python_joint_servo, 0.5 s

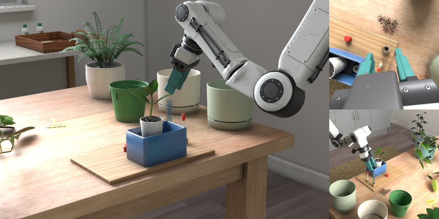R joints -66 26 59 114 -16 -102 -24, 804 90 169, 41 16 -90, 37 -93 1, 44. Torso joints 499. Camera -249 1175 532, 68 -68 -27, -71 -71 -1
arm.servo_j([-1.149, 0.446, 1.029, 1.988, -0.272, -1.774, -0.417])
arm.gripper.move(0.044)
torso.move(0.499)

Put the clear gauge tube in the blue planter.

arm.servo_j([-1.121, 0.452, 1.017, 1.942, -0.265, -1.757, -0.432])
